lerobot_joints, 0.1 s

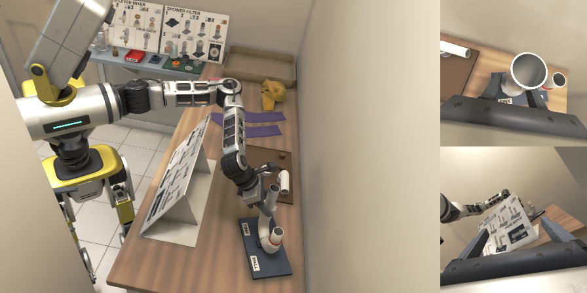R joints -49 10 -2 128 -60 59 -88, 215 -59 136, 46 85 26, 85 -34 -41, 110. L joints 100 72 -109 104 -130 79 93, 487 477 164, 37 52 -77, 81 -59 0, 50. Torso joints 472. Base. Camera 878 -15 923, -61 43 -67, 50 86 10
{"right_j1.pos": -48.6, "right_j2.pos": 9.9, "right_j3.pos": -2.3, "right_j4.pos": 128.1, "right_j5.pos": -59.9, "right_j6.pos": 59.0, "right_j7.pos": -87.8, "right_grip.pos": 100, "left_j1.pos": 99.7, "left_j2.pos": 72.4, "left_j3.pos": -109.4, "left_j4.pos": 104.2, "left_j5.pos": -129.9, "left_j6.pos": 78.9, "left_j7.pos": 93.2, "left_grip.pos": 45, "t1.pos": 472.3, "forward.pos": 0.0, "left.pos": 0.0, "turn_left.pos": 0.0}

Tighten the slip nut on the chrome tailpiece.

{"right_j1.pos": -48.5, "right_j2.pos": 9.9, "right_j3.pos": -2.3, "right_j4.pos": 128.1, "right_j5.pos": -60.0, "right_j6.pos": 58.9, "right_j7.pos": -87.7, "right_grip.pos": 100, "left_j1.pos": 99.6, "left_j2.pos": 81.1, "left_j3.pos": -108.5, "left_j4.pos": 107.4, "left_j5.pos": -128.3, "left_j6.pos": 63.6, "left_j7.pos": 70.8, "left_grip.pos": 36, "t1.pos": 472.2, "forward.pos": 0.1, "left.pos": 0.0, "turn_left.pos": 0.0}
